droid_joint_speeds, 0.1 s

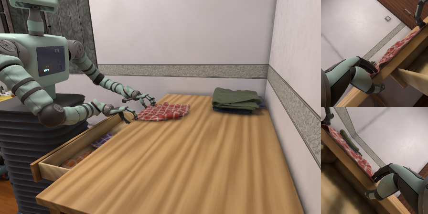R joints 50 15 -82 93 -2 -110 133, 482 33 775, 66 -2 -75, 75 -2 66, 33, tips 13 18 105, 18 64 105, 3 64 106. L joints 7 47 -22 102 -24 -6 73, 516 262 775, 61 -28 -75, -71 23 -66, 33, tips 13 -18 104, 18 -62 105, 3 -64 105. Torso joints 215. Base. Camera 843 -876 1160, -22 93 -31, 98 21 -4

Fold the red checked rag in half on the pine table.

[0.00, 0.00, 0.00, 0.00, 0.00, 0.00, 0.00, 0.69, 0.001, 0.014, 0.001, 0.000, -0.015, 0.000, 0.000, -0.015, 0.000, 0.10, 0.17, -0.15, 0.08, 0.18, -0.20, 0.09, 0.68, 0.000, 0.000, 0.000, 0.000, 0.013, 0.001, 0.000, 0.023, 0.001, 0.000, 0.000, 0.000, 0.00]
